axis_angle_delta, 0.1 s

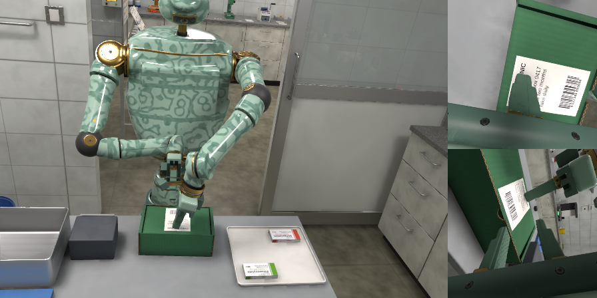R 403 -25 118, 95 -6 -31, 31 -4 95, 40. L 540 -18 98, -2 -26 -97, -100 7 0, 0. Base. Camera 1438 -87 822, -87 18 -46, 15 98 10

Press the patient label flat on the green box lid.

right position: -1.4 -4.8 0.6; rotation: -0.08 -0.66 -0.75 0.3
left position: -0.6 0.0 0.4; rotation: 0.44 0.89 -0.09 0.2
base: 0.0 0.0 0.0
